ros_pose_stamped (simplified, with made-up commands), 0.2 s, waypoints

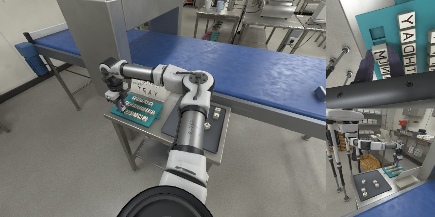R 751 233 54, 1 1 -100, 91 -41 0, 25. Base. Head 2 46. Camera 251 2 560, 70 2 -72, 3 -100 0
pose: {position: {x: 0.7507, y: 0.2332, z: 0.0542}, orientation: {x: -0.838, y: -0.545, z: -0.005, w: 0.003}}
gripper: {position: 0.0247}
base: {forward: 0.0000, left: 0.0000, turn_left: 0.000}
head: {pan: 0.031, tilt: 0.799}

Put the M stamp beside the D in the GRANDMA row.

pose: {position: {x: 0.7507, y: 0.2332, z: 0.0492}, orientation: {x: -0.838, y: -0.545, z: -0.005, w: 0.003}}
gripper: {position: 0.0000}
base: {forward: -0.0001, left: -0.0002, turn_left: 0.000}
